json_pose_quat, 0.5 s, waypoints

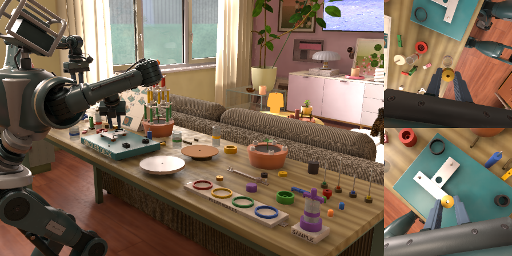R 381 -30 116, 29 33 -90, 76 -65 0, 25. L 341 210 262, 0 0 -100, -100 -9 0, 25. Base. Camera -544 -1476 562, 67 69 -26, 72 -70 0
{"right": {"position": [0.381, -0.030, 0.116], "rotation": [0.091, -0.887, -0.405, -0.203], "gripper": 0.025}, "left": {"position": [0.341, 0.210, 0.262], "rotation": [0.000, -0.740, 0.673, -0.002], "gripper": 0.025}, "base": [0.000, 0.000, 0.000]}

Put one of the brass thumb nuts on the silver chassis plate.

{"right": {"position": [0.374, -0.018, 0.095], "rotation": [0.092, -0.886, -0.407, -0.203], "gripper": 0.022}, "left": {"gripper": 0.022}}
